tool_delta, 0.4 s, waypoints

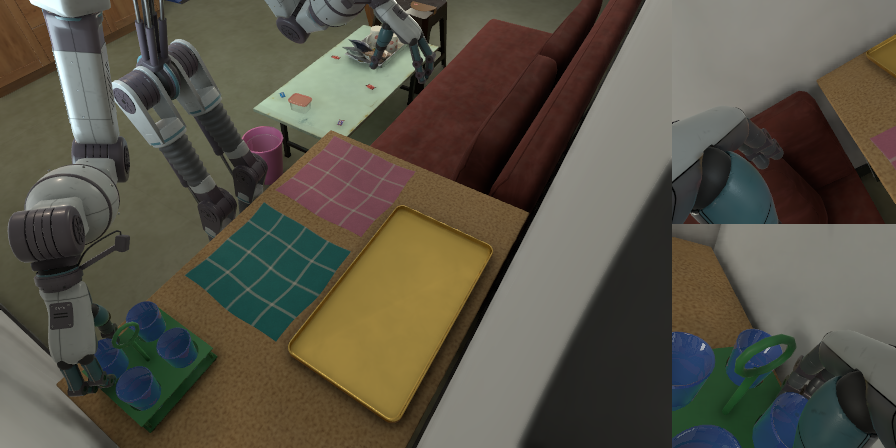R -425 735 301, 0 100 0, 10 0 -99, 52, tips 21 20 153, 30 92 155, 5 91 154. L 153 622 1049, 0 100 0, -88 0 47, 119, tips 21 14 152, 30 -130 154, 6 -130 154. Base. Camera 811, -2 77 64, 100 2 0

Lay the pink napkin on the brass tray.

R500500457500500498523t501489500i500514500m501515500 L519497513500500499500 B500500500
